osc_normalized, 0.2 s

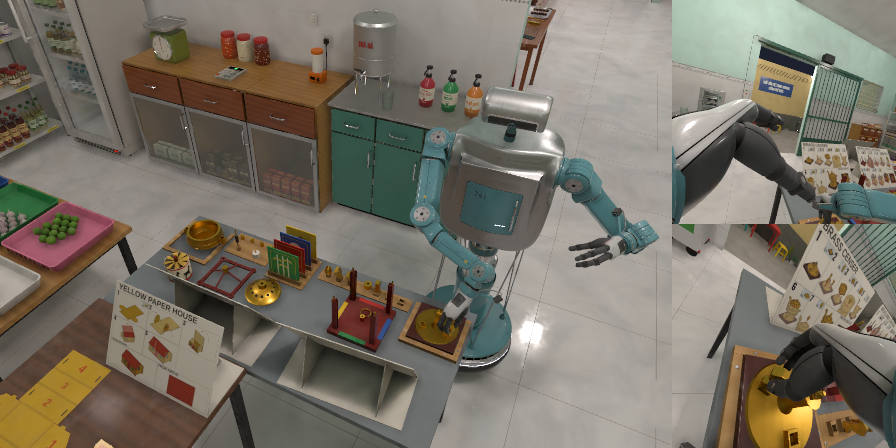R 553 11 88, 2 -1 -100, 86 -52 2, 26, tips 15 26 124, 21 67 126, 4 67 125. L 414 292 429, 32 -86 -39, -90 -14 -41, 96, tips 15 12 123, 21 -106 124, 4 -106 125. Base. Camera 1636 136 1404, -68 -35 -64, -45 89 -1

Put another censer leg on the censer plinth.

[0.001, -0.002, 0.018, 0.000, 0.000, 0.000, 0.46, 0.000, 0.000, 0.000, 0.000, 0.000, 0.000, 0.000, 0.000, 0.000, 0.000, 0.000, 0.000, 0.000, 0.000, 0.000, -1.00, 0.000, 0.000, 0.000, 0.000, 0.000, 0.000, 0.000, 0.000, 0.000, 0.000, 0.000, 0.000]
